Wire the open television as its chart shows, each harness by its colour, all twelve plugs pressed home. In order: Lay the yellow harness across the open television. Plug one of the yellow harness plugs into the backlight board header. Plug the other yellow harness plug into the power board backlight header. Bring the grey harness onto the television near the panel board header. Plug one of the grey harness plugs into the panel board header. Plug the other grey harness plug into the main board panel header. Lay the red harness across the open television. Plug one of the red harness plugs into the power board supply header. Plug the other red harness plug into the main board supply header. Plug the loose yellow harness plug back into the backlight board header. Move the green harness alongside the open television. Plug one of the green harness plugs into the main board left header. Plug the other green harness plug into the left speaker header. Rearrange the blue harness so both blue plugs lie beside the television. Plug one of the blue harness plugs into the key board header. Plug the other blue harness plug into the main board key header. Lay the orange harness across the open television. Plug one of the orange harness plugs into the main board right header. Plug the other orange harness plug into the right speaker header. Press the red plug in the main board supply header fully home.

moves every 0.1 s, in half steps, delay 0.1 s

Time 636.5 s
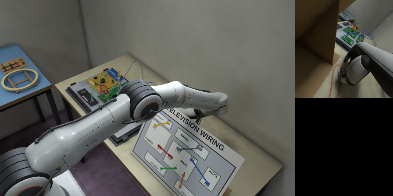C543 R533741449489599496427495568011t525544655i525590657m509562605r486557594l470555584e494628382

R500510500500502500500
R500510500
R500508500
R500506500
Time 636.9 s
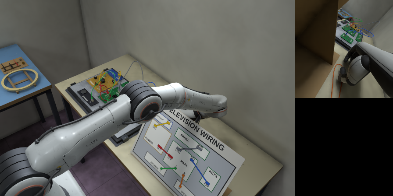C543 R533743450489599496429495570011t525544655i525590657m509562605r486557594l470555584e494630382

R499504498
R499504498
R499504498
R499504498
